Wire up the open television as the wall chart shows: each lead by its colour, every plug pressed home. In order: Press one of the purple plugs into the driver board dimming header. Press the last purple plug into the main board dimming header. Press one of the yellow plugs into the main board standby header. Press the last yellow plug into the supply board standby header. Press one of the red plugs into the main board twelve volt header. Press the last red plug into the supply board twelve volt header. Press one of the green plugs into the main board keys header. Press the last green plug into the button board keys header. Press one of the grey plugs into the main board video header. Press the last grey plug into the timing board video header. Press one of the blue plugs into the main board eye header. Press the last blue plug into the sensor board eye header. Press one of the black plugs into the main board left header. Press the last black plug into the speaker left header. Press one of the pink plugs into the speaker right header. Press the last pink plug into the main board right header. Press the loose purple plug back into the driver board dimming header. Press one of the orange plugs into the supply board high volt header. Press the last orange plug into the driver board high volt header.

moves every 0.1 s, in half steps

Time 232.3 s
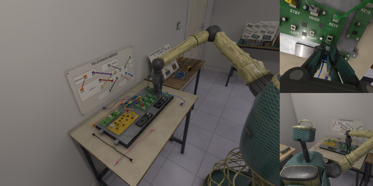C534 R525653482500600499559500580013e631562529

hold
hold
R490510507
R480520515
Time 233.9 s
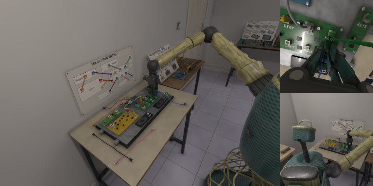C534 R517657488500600500560500580014e625563527

R498500501
hold
hold
hold
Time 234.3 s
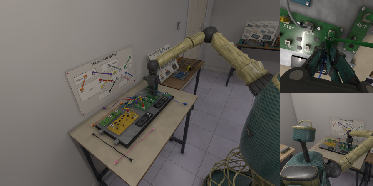C534 R517657488500600500560500580013e625564527

R496500502
R495498502500500500490
R495490502
R496480502
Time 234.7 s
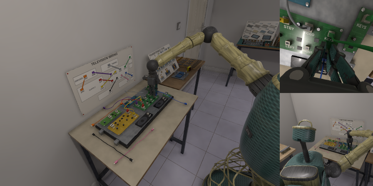C534 R516657489501600499560500580013e624563527

R493482503
R491492504
R491500504
R495502504
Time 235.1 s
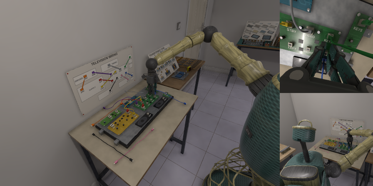C534 R515655490500600500560500580013e624563527

hold
hold
R499500498
hold
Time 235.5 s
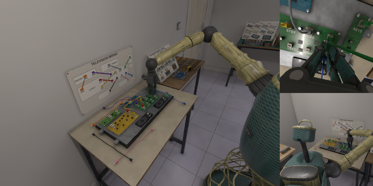C534 R514655490500600500560500580013e624563527

R499502498
R501508497504500498500
R501514497505500498500
R499518498498500501500
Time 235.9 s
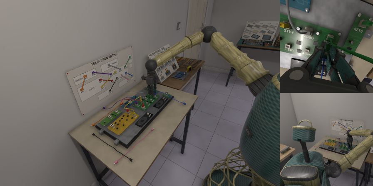C534 R514657490501600502560498580013e622562526

R503520501492500506500
R503522501
R500522500502500499500
hold
